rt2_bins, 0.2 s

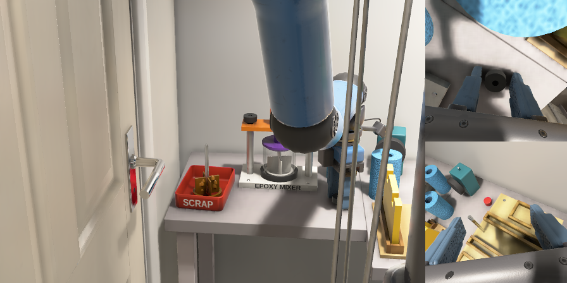R 581 -234 196, 60 49 -63, 63 -78 -1, 94. L 522 104 11, 0 0 -100, -93 -37 0, 41. Base. Camera -775 181 666, 91 13 -38, 13 -99 -1

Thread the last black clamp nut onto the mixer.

0 128 128 128 128 128 128 0 128 128 128 128 128 128 251 128 128 128
